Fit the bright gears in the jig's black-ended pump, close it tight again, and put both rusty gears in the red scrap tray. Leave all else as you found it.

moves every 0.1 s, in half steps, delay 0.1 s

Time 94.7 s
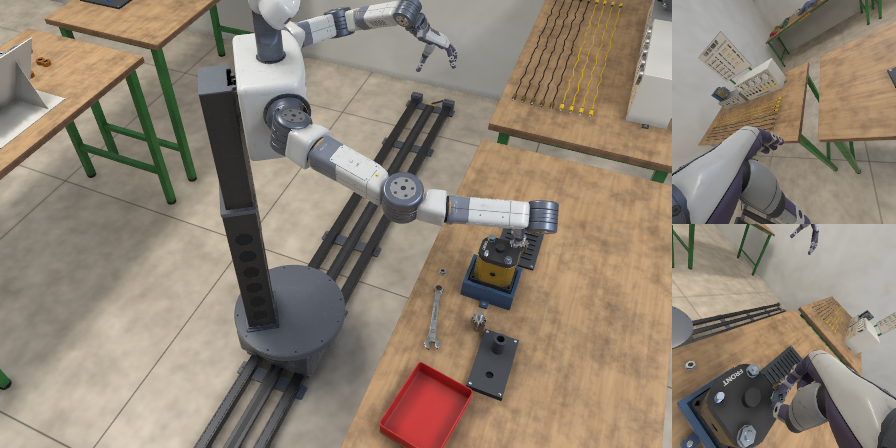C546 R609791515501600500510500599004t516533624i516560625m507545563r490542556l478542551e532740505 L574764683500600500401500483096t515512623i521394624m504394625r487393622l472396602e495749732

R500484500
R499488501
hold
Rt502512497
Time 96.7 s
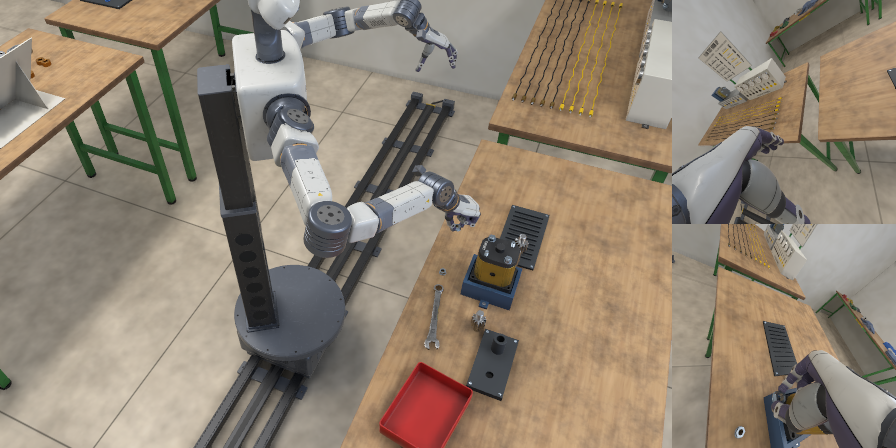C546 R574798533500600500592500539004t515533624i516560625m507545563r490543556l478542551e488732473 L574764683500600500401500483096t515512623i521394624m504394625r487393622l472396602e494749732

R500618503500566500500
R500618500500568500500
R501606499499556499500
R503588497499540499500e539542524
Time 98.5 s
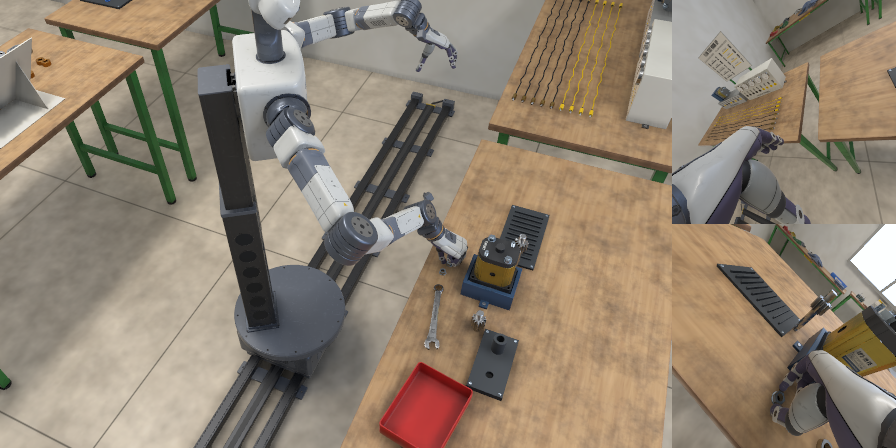C546 R574834534500600500598500483011t515529624i515565625m507545563r490543556l478542551e501749481 L574764683500600500401500483096t515512623i521394624m504394625r487393622l472396602e495749732

R500450500500504500500
R500416500501528499500m500500502r500498502l500499501
R500396500500554500500m500499506r500498506l501498505
R500386503500570500500t500499500m500499504r500500505l500499504
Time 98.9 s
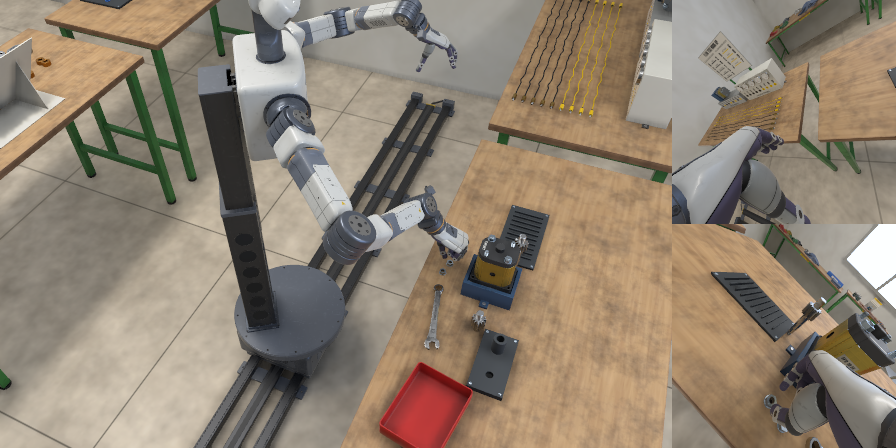C546 R574826533500600500597500476012t515529624i515566625m507545563r490542556l478541551e500746480 L574764683500600500401500483096t515512623i521394624m504394625r487393622l472396602e495749732

R503382500500576500500m499499506r500500503l500500504e542494522
R509384492499582501500m499500505r500500502l500499504e554494529
R521388481499586501500m500500505r500500502l501499504e562492535
R539406459499592501500m500500502r500500502
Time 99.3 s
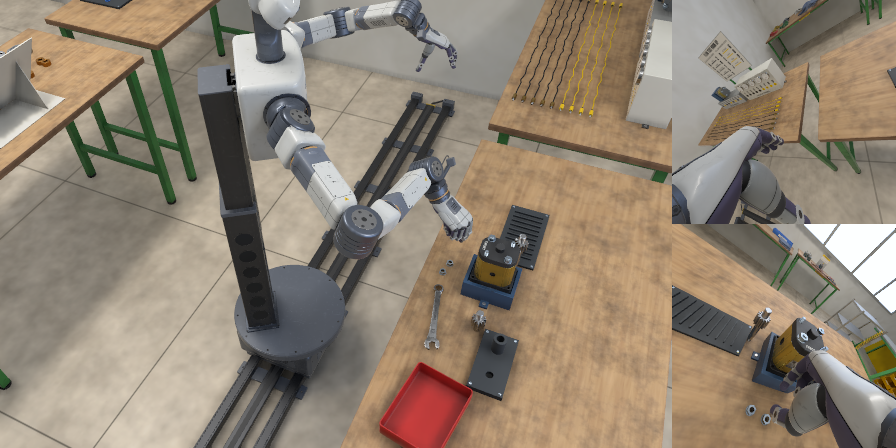C546 R575803533501600500573500432012t515528624i515566625m506543571r490541562l478540557e506744483 L574764683500600500401500483096t515512623i521394624m504394625r487393622l472396602e495749732

R556428440500594503500m500500502r500500502
R571456424500592503500r500500502e560494548
R577480418499584501500e559472546
R579492414499578501500r500499501e557464548
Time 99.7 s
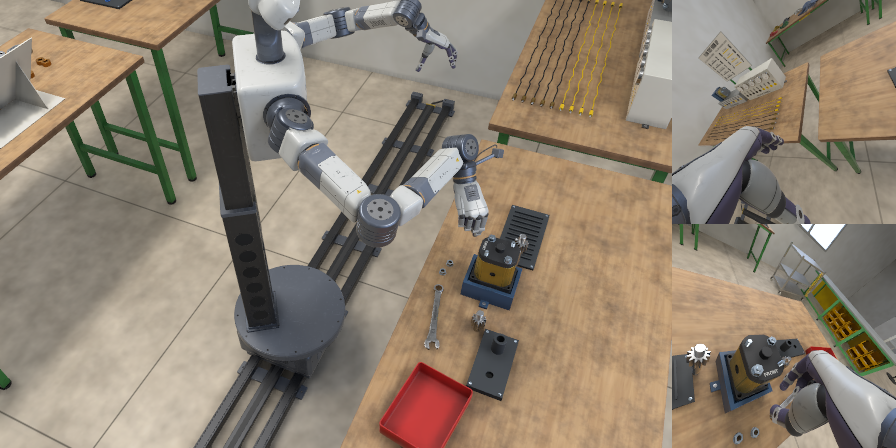C546 R584788522500600501520501402012t515528624i515566625m506543574r490541565l479539559e518744491 L574763683500600500401500483096t515512623i521394624m504394625r487393622l472396602e495749732

R577492415499574499500r500499501e559470555
R562492432499560499500e549482553
R546494450499544499500
R528498469499526499500
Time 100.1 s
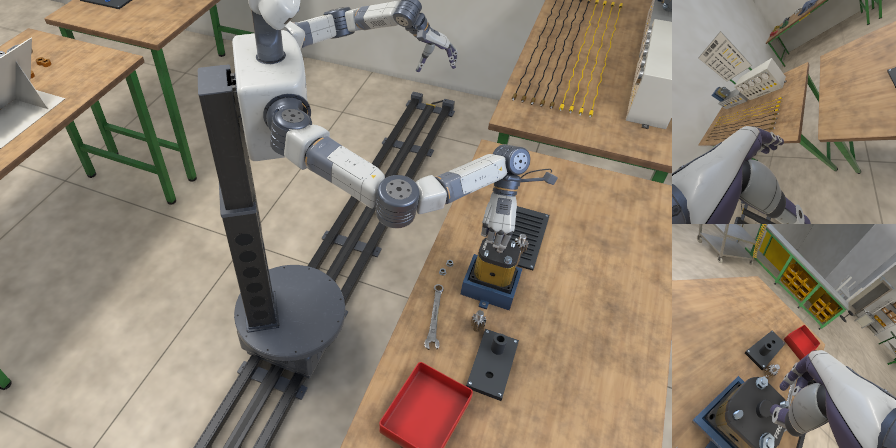C546 R597786508499600501476500403012t515528624i515566625m506543574r490540566l479539559e529738501 L574764683500600500401500483096t515512623i521394624m504394625r487393622l472396602e495749732

R516500482499514499500
R506500492499506499500
hold
hold
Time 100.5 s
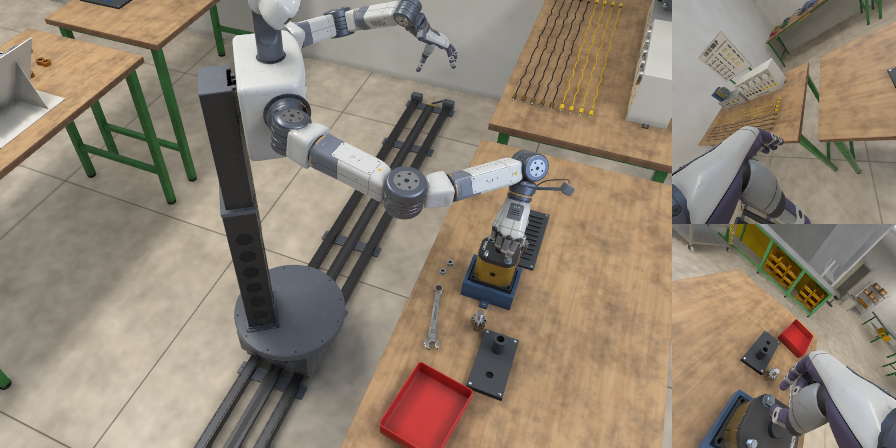C546 R603786502500600500459500409012t515528624i515566625m506543574r490540566l479539559e533737506 L574764683500600500401500483096t515512623i521394624m504394625r487393622l472396602e495749732

hold
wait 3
R501516499
R501530499
R500538500
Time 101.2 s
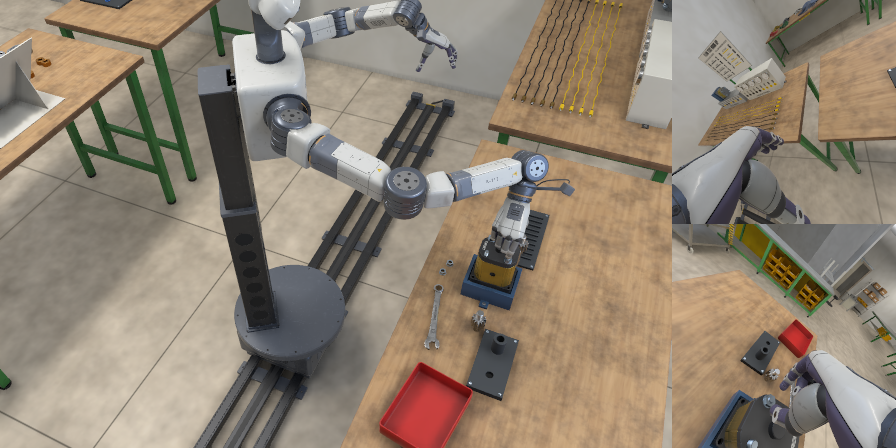C546 R603786502500600500459500409012t515528624i515566625m506543574r490540566l479539559e533738506 L574764683500600500401500483096t515512623i521394624m504394625r487393622l472396602e495749732

R500534500t500504500i501495500
R500524500
Rt500504500i501495500
R500500500500496500500t500504500i500496500
